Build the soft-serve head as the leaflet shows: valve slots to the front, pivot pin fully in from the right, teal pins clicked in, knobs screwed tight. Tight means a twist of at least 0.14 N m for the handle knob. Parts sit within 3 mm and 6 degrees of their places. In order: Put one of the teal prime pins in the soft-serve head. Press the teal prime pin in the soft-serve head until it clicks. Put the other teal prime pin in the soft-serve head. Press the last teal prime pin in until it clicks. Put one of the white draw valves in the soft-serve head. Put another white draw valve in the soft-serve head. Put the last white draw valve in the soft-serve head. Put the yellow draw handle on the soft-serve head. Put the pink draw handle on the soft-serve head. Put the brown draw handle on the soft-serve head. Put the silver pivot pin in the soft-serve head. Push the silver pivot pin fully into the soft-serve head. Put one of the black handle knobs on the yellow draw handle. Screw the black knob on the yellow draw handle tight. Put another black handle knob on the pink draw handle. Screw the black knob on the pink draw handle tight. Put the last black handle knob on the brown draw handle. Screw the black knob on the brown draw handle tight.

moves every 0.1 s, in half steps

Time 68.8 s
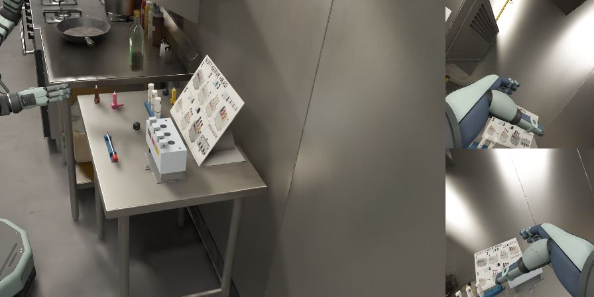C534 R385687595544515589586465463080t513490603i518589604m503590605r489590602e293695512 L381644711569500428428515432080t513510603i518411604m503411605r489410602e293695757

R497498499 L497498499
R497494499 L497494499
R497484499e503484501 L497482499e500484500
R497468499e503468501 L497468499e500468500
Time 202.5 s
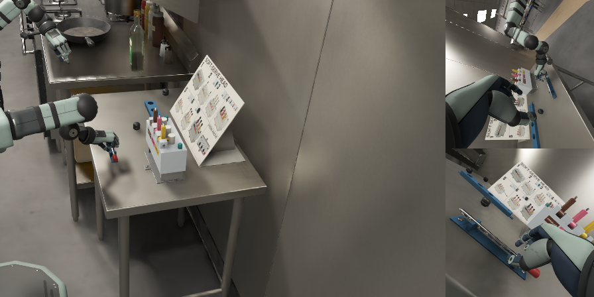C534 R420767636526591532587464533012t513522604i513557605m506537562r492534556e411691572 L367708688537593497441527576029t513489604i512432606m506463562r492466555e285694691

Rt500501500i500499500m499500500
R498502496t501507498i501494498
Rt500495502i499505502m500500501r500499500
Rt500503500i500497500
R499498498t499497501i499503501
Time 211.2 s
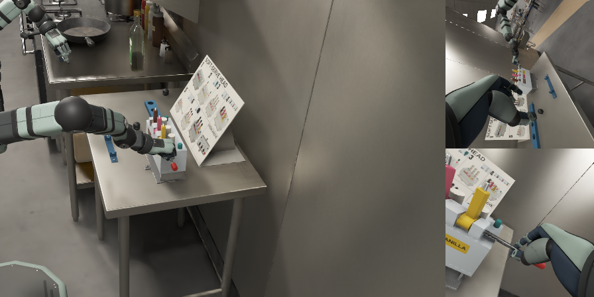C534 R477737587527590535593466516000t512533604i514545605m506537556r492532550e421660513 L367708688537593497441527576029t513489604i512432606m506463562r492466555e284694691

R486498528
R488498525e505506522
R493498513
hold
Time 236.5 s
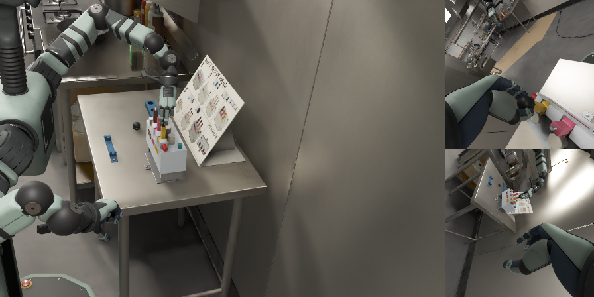C534 R452708468533592519521473594028t513511604i513567606m505537562r492534555e379696430 L470716609500600500498500600022t512482604i520447605m505448605r491464547e409650659

L496504502498612501500
L496504502500612500500
L496504502500612500500
L496502505501612502500
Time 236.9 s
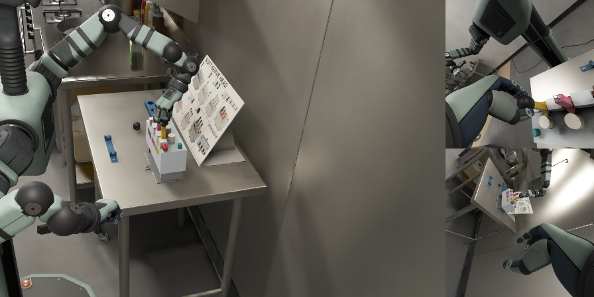C534 R452708468533592519521473594028t513511604i513567606m505537562r492534555e379696430 L470717609501600500571500570022t512482604i520447605m505448605r491464547e422643635

L496502505501612502500e533492377
L497504504500612500500
L495504507500614500500e517506395
L497502506501608502500e512512397
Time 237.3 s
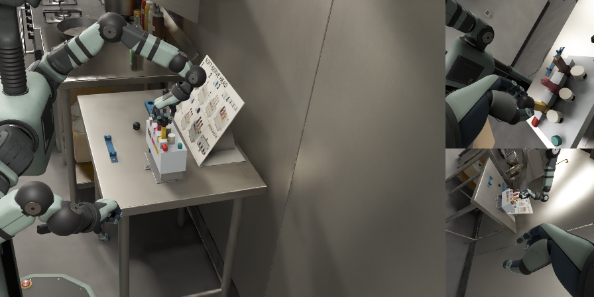C534 R452708468533592519521473594028t513511604i513567606m505537562r492534555e379696430 L469717609501600500600499498022t512482604i520447605m505448605r491464547e427641612

L498504505501604502500
L499502503501576502500
L496502502499536503500
hold
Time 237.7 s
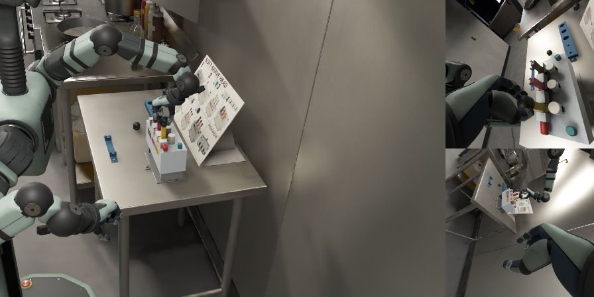C534 R452708468533592519521473594028t513511604i513567606m505537562r492534555e379696430 L469716609500600500585500448022t512482604i520447605m505448605r491464547e426643594

hold
hold
hold
L497502499t502483496
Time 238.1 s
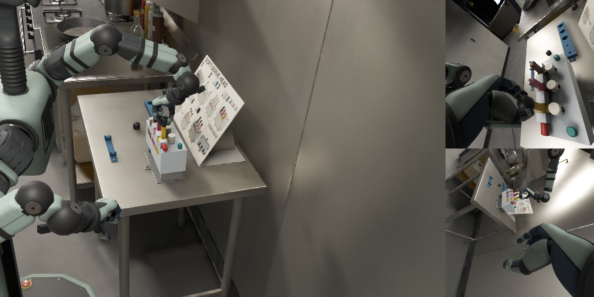C534 R452708468533592519521473594028t513511604i513567606m505537562r492534555e379696430 L469716610500600500585500447022t512482604i520447605m505448605r491464547e426643594

L499500498t501492499i499504499m500504499e507506508
L500498500t499500500i499500500m500501500e508506511
L501498502t500501500i500499500m500499500e507506512
L499498503e505504509
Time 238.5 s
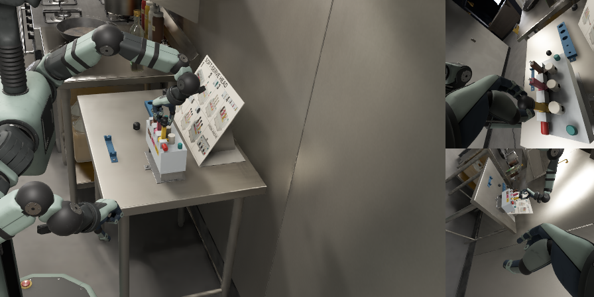C534 R452708468533592519521473594028t513511604i513567606m505537562r492534555e379696430 L470716609500600500585500447025t512484605i520446606m505447605r491464547e427644595

L496498502500498500500t500500499i500499500m500499500
L496500502500488500500t500501500i500498500m500498500
L496500502499452498500t500505500i500494500m500494500r500500501
L497500504501414497500t500504500i500492500m500490500r500501504
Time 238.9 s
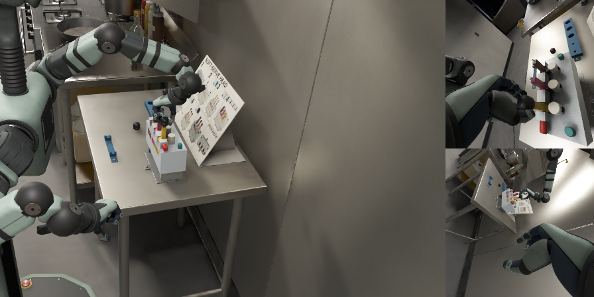C534 R452708468533592519521473594028t513511604i513567606m505537562r492534555e379696430 L470716609500600500592500461029t512485604i520444606m505444605r491464547e428643602

L498498505500396500500t500501500m500493500
L497500504500392500500t500498500i500497500m500497500r500501504
L496498502499392498500t500497500r501501504
L495498498499392498500t500497500r501501504
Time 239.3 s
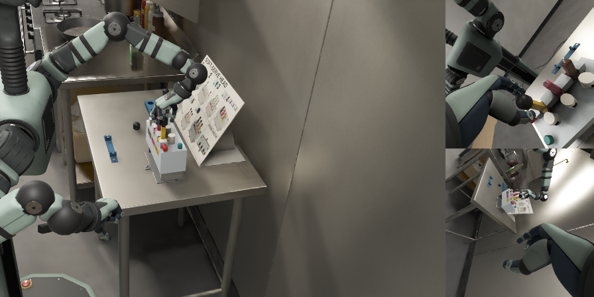C534 R452708469533592519521473594028t513511604i513567606m505537562r492534555e379696430 L470716610500600500596500528036t512487604i520438606m505437605r491465551e427644625

L496498500500392500500
L496498502500392500500r500501502
L497498504499392498500
L497500504499394498500e432490576
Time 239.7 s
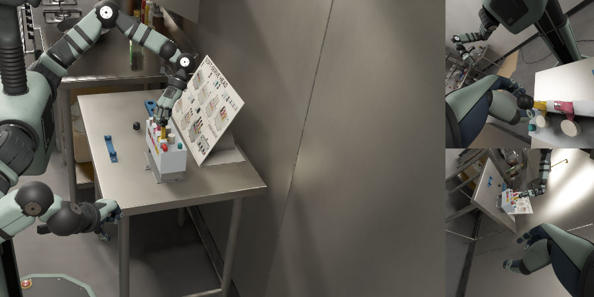C534 R452708468533592519521473594028t513511604i513567606m505537562r492534555e378696430 L470716609500600500537500593034t513484604i520438606m505438605r492466555e415641643

L496500502500394500500
L498498501502392499500
L498498501502392499500
L498500501501392497500
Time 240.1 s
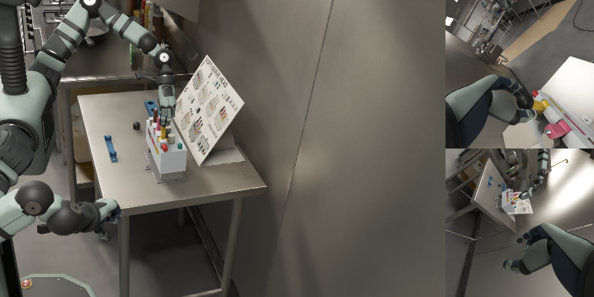C534 R452708468533592519521473594028t513511604i513567606m505537562r492534555e379696430 L470716609499600501460499592034t513484604i520438606m505438605r492466555e401638654

L498500501501392497500e459482504
L499498503499392498500
L501498502499392498500
L501498502502392499500
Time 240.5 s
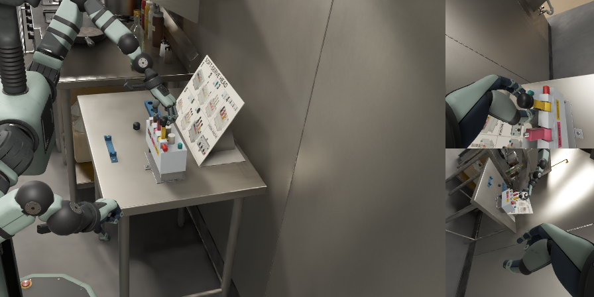C534 R452708468533592519521473594028t513511604i513567606m505537562r492534555e379696430 L469716610499600500410499545034t513484604i520438606m505438605r492466555e395632651

L500498500502392499500
L499498498501390497500
L497498499501390497500
L498498501499390498500
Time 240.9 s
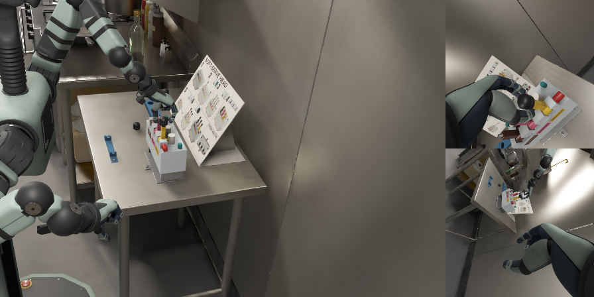C534 R452708468533592519521473594028t513511604i513567606m505537562r492534555e379696430 L470716609499600501409500458034t513484604i520438606m505438605r492466555e401623624

L499500503499390498500
L499500503499392498500
L498500501499392498500
L496500502502392499500
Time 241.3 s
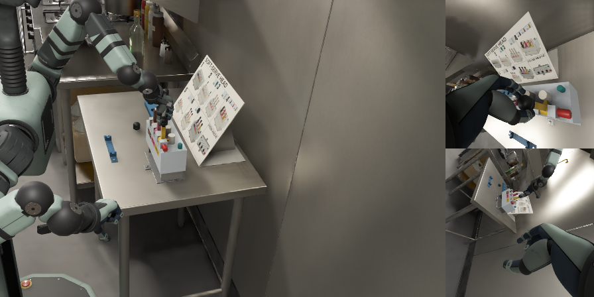C534 R452708468533592519521473594028t513511604i513567606m505537562r492534555e379696430 L470716609500600500467500405034t513484604i520438606m505438605r492466555e411627603

L496500502502392499500
L497500499500400500500
L497500499499436498500e530540459
hold
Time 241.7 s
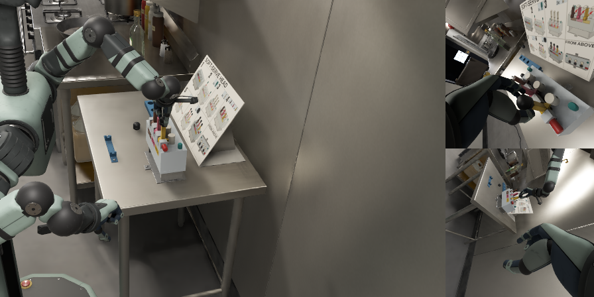C534 R452708468533592519521473594028t513511604i513567606m505537562r492534555e379696430 L470716609500600500534500406034t513484604i520438606m505438605r492466555e421638592

hold
hold
hold
hold
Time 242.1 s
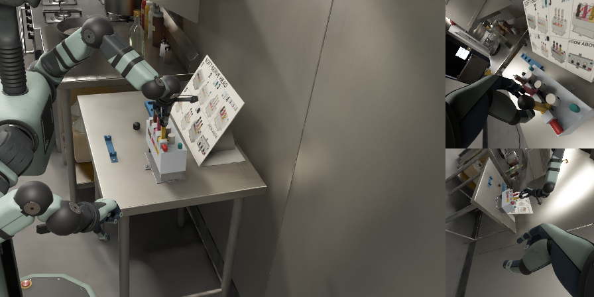C534 R452708468533592519521473594028t513511604i513567606m505537562r492534555e379696430 L470716609501600500535500406034t513484604i520438606m505438605r492466555e421638592

L499502503
L497502504
hold
hold
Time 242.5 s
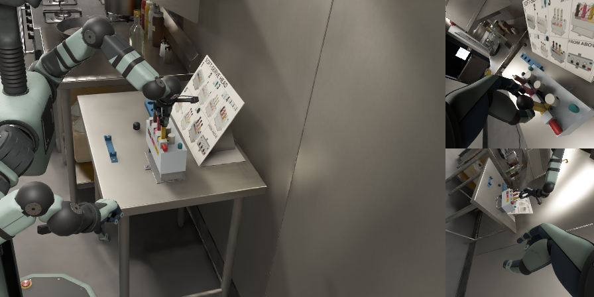C534 R452708468533592519521473594028t513511604i513567606m505537562r492534555e379696430 L470716609500600500534500406034t513484604i520438606m505438605r492466555e421638592

hold
hold
L498500501t500497500i500505500m500503500
L498502501t500496500i500506500m500505500
Lt500496500
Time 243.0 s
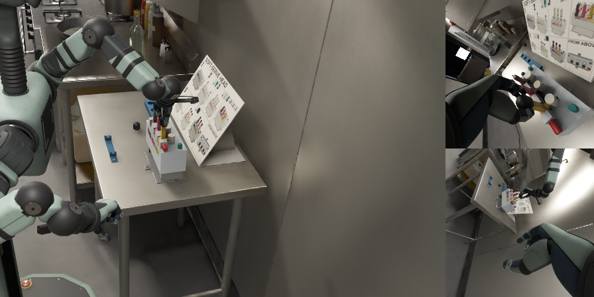C534 R452708468533592519521473594028t513511604i513567606m505537562r492534555e379696430 L470717609500600500534500406027t513482604i520442606m505441605r492466555e421638592

L497500504t500496500m500504500
Lt500501500i500502500m500501500
L496500502498502501500t501486497i499509498m500507498r500500499
L496500502498504501500t503472490i498515495m500513495r500500497
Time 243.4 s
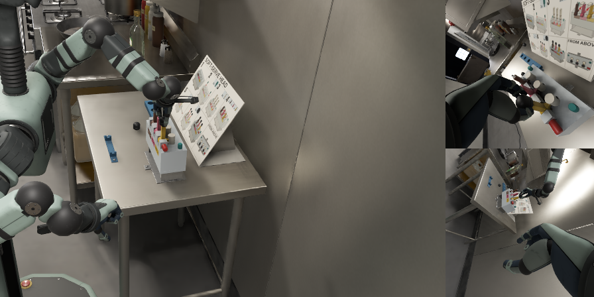C534 R452708468533592519521473594028t513511604i513567606m505537562r492534555e379696430 L470717609500600500534500406024t513480604i520445606m505443605r492466555e421638592

L496498502500512500500t503467486i498517493m499515493
L497498504500548500500t502474490i498513495m499512495
L497498504500586500500t502478493i498512496m499511496r500500498
L495496503500604500500t501483495i498510497m500509497r500500498
